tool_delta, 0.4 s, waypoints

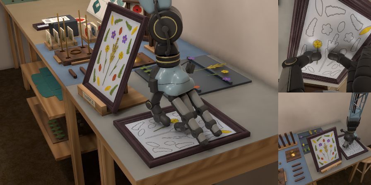R 66 549 916, 5 100 -6, 70 -8 -71, 18, tips 0 -21 157, 30 122 160, 0 20 160, -30 125 157. Camera 560, -2 44 90, 100 4 0

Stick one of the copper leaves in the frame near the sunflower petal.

R511496483500500502501t500499501i500504496m500500500r500500500
